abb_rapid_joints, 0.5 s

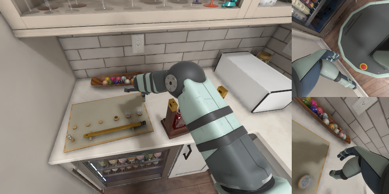R joints 118 -6 16 72 33 -11 18, 659 -161 1019, 0 -1 -100, 90 -43 0, 44, tips 12 11 105, 20 68 106, 5 68 105, -8 34 55. L joints 15 -2 -2 34 1 18 3, 27 189 480, -61 0 -79, -79 0 61, 81, tips 13 10 103, 18 -89 104, 3 -89 105, -11 -90 102. Torso joints 827. Base. Head -15 45. Camera 132 -21 1563, 68 -19 -71, -26 -96 0
T_ROB_R: MoveAbsJ [118.0,-5.8,15.9,71.5,32.6,-11.1,18.3], vmax, fine, tool0;
T_ROB_R: g_MoveTo 44.0;
T_ROB_R: Set_thumb [12.3,11.1,104.6];
T_ROB_R: Set_index [19.9,67.6,105.6];
T_ROB_R: Set_middle [5.2,67.8,105.4];
T_ROB_R: Set_ring [-8.4,34.0,55.3];
T_ROB_L: MoveAbsJ [15.5,-1.9,-1.7,34.0,1.5,18.2,2.6], vmax, fine, tool0;
T_ROB_L: g_MoveTo 80.6;
T_ROB_L: Set_thumb [12.6,10.3,103.3];
T_ROB_L: Set_index [17.7,-89.0,104.3];
T_ROB_L: Set_middle [3.4,-89.5,105.3];
T_ROB_L: Set_ring [-10.5,-90.1,102.1];
Set_torso [827.2];
Set_base [0.0,0.0,0.0];
Set_head [-15.3,45.0];

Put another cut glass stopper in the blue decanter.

T_ROB_R: MoveAbsJ [119.5,-6.8,17.4,75.0,33.8,-9.6,20.5], vmax, fine, tool0;
T_ROB_R: g_MoveTo 44.4;
T_ROB_R: Set_thumb [12.4,10.8,104.6];
T_ROB_R: Set_index [19.8,67.8,105.6];
T_ROB_R: Set_middle [5.2,68.0,105.5];
T_ROB_R: Set_ring [-8.4,34.0,55.4];
